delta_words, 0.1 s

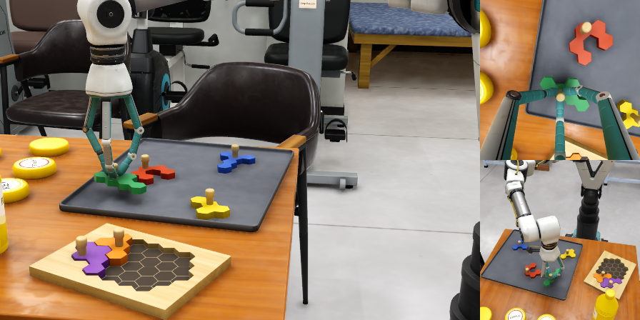R -230 424 1175, 0 100 0, 87 0 -49, 8, tips 0 -10 199, 9 6 200, -9 5 199. Camera 478, 0 32 95, 100 -1 0

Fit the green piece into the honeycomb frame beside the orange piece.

R left 1 up 20 tipaway 0 close 8t500509497i488492495m510494496
